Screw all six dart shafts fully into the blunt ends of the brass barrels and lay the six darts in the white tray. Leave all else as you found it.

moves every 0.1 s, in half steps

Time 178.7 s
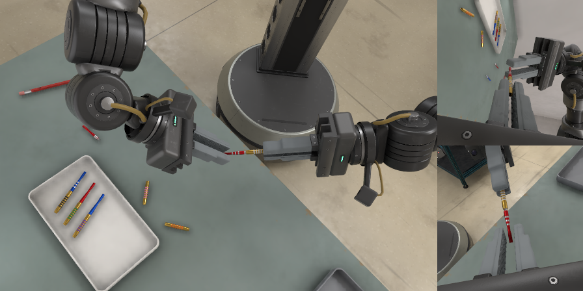C564 R520631305583556493498489401011e477581383 L535627305403525499475405520006e645592352

hold
hold
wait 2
L500500500500500500510
L500500500500500500507
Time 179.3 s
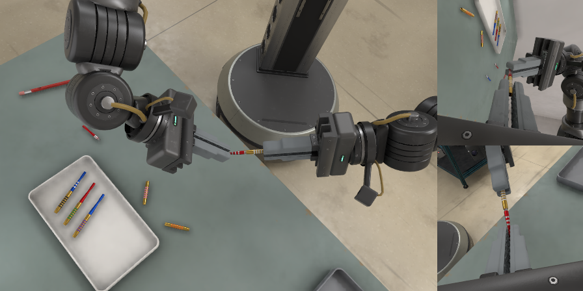C564 R520631305582556492498489401003e477581383 L535627305403525499475405520008e645592352

hold
hold
R502500499494502499500 L501500502523494501500
R502500499484504499500 L501500502567482501500
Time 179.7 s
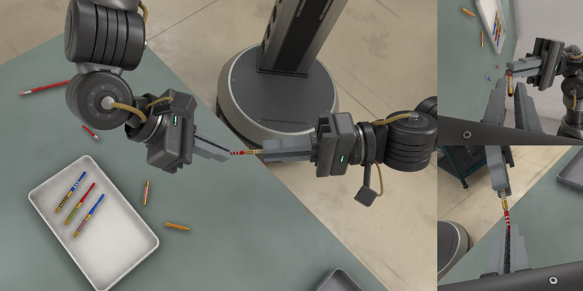C564 R521631305583556492498488401003e476581383 L535627305403525499475404516013e645593352

R500500500474508499500 L501500502604472501500e514508492
R498498501470508500500 L500498500620468502500
R498498501468508501500 L500498500620468502500
R500498500468508501500 L500498500620468502500
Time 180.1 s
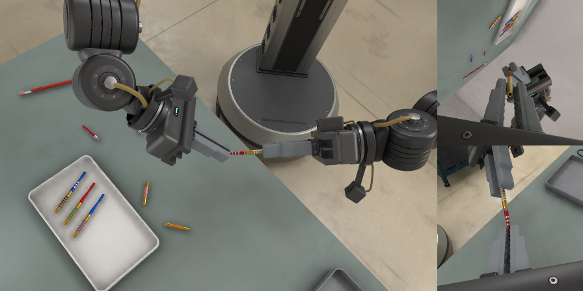C564 R520631305582553478493471405003e469583391 L534627305403525498480420444013e648595351

R502498499470508500500 L503500500622470501500
R500498500469508498500 L501498502622470501500
R500498500469508498500 L500500500622468501500
R500500500470508500500 L500500500620468502500
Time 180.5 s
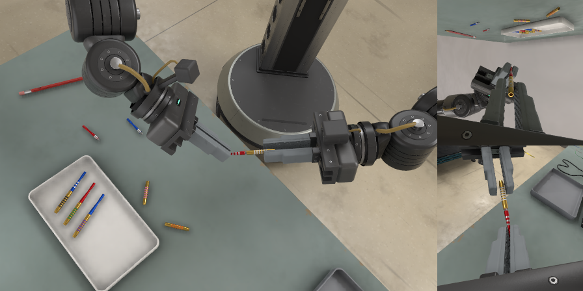C564 R520631304580546463488452413003e462587399 L535627305403525499498487401013e651600350

R501500502470508500500 L500500500620468502500
R500500500470508500500e479516532 L503500500620468502500
R500500500470508500500 L500498500620468502500
R500498500470508500500 L500500500620470502500
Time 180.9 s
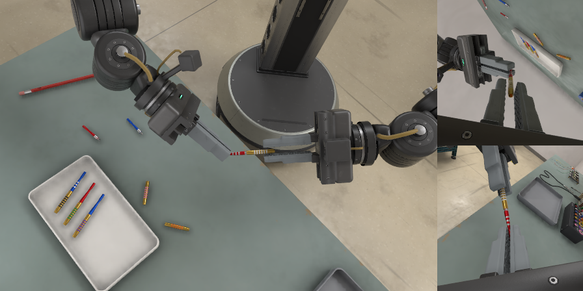C564 R521631304578538450484435425003e459591404 L535627305403525498517562424013e651606350

R501500502470508500500 L500500500622470501500
R500500500470508500500 L500500500622470501500
R500498500470506500500 L500498503622468501500
R500498500469508498500 L501500502622468501500
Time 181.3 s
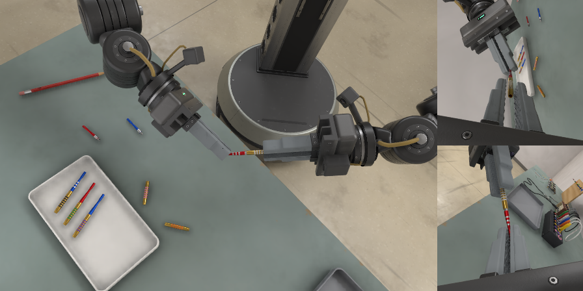C564 R521631304575527440481422441003e456595409 L535627305403525499525597497013e649611351

R500500500469508498500 L502498499619468500500
R501500502470508500500 L500500500622470501500
R498498501470508500500 L498498501622470501500
R498498501470508500500 L500500500620470502500
